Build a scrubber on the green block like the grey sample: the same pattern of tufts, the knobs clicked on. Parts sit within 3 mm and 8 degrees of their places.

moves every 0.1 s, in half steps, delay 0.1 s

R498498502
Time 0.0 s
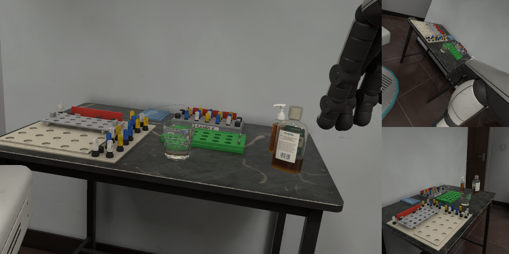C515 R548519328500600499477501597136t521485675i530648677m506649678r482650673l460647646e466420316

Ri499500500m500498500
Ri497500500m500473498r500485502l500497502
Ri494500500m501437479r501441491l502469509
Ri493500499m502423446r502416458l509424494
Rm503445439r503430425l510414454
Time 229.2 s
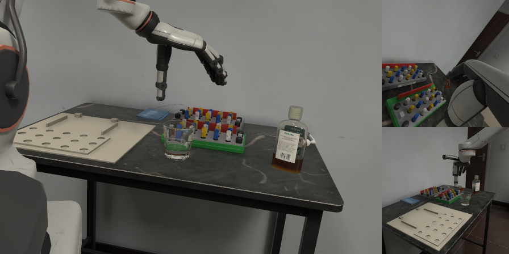C515 R507536487526594521588468535136t521485675i530649677m505649678r482650673l460645647e460436367

B492440501
B491436502
B491432502
R500498498 B490430502
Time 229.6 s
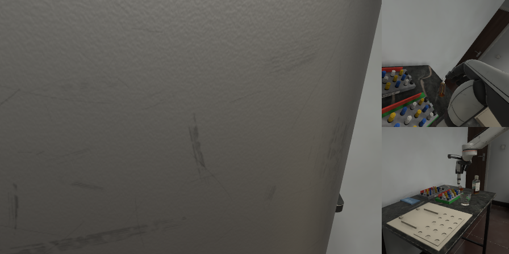C515 R533536490526594521588468536136t521485675i530649677m505649678r482650673l460647646e487436370

B490429501
B490429501
B490429502
B490430502
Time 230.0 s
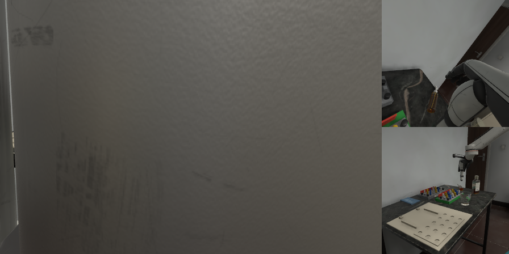C515 R563536493525594521588468536136t521485675i530649677m505649678r482650673l460647646e518436373

B491434501
B492438501
B492440502
B492446501
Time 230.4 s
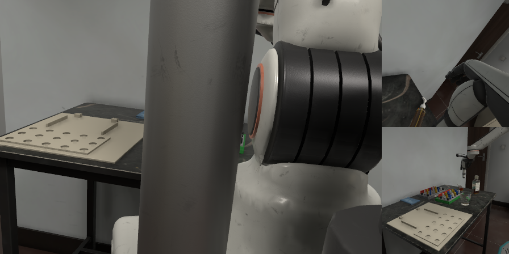C515 R591536497525594521588468537136t521485675i530649677m505649678r482650673l460647646e545436376

B493452501
B494458501
B495464501
B496472500
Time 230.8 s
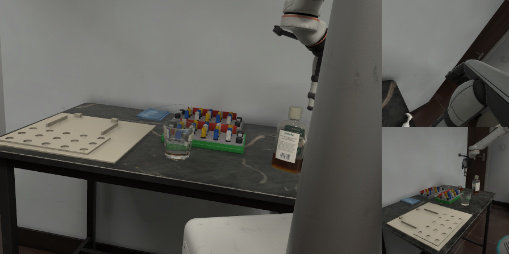C515 R609536499525594521587469537136t521485675i530649677m505649678r482650673l460647646e560436378

B497479500
B498487501
hold
hold
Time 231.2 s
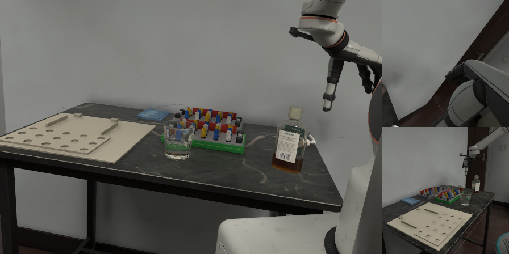C515 R619536500525595521587469537136t521485675i530649677m505649678r482650673l460647646e570436379

hold
hold
hold
hold
hold
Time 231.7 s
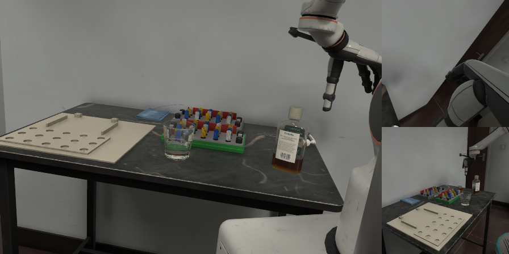C515 R618536500525594521587468537136t521485675i530649677m505649678r482650673l460647646e570436379

Ri498500500m500486500r500495501
Ri495500500m500452489r499466498l502482507
Ri493499500m502424458r502419471l507439504
Ri494499500m503434435r503417435l510412471
Rm504465448r502450429l507433437
